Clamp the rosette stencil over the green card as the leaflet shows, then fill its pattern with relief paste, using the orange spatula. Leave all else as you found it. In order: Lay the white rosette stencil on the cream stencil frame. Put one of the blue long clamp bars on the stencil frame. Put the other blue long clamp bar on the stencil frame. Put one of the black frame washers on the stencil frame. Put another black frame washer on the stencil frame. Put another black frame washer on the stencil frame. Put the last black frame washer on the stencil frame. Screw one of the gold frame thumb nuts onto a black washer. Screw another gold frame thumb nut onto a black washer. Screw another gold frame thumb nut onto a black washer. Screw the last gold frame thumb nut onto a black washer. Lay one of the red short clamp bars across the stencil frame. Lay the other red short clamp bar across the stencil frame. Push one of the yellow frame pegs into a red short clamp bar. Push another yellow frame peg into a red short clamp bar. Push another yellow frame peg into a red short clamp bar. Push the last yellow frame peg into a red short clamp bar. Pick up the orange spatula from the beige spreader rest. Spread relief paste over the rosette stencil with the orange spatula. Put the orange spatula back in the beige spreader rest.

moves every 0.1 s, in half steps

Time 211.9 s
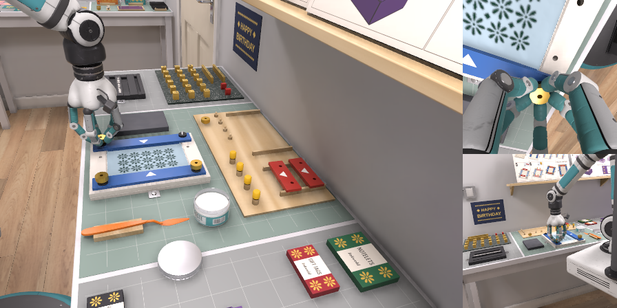C533 R429605423500600500406500535020t500482645i517494645m511514645r490515645l483495645e372485361

R502496499500604500500l519505488
R501496497500604500500
R501496497500602500500
R502496499500602500500
R502496499500604500500
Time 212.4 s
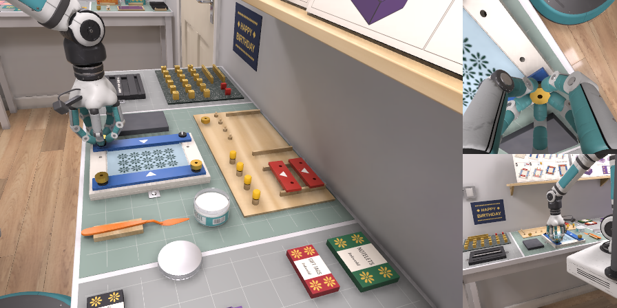C533 R429605423500600500477500597020t500482645i517494645m511514645r490515645l483494645e372485361

R501496497502604499500
R501496497502604499500
R501496497500604500500
R502496499500604500500
R502496499500604500500
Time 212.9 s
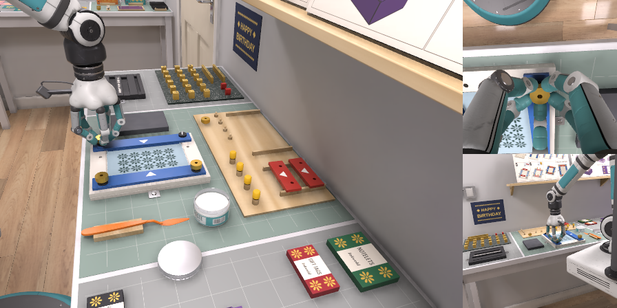C533 R429605423500600500569500572020t500482645i517494645m511514645r490514645l483494645e372485361

R501496497502604499500
R501496497502604499500t500513492i481509487m488483488r510484489l519504488
R501496497500604500500
R501496497500604500500
R499496498500604500500
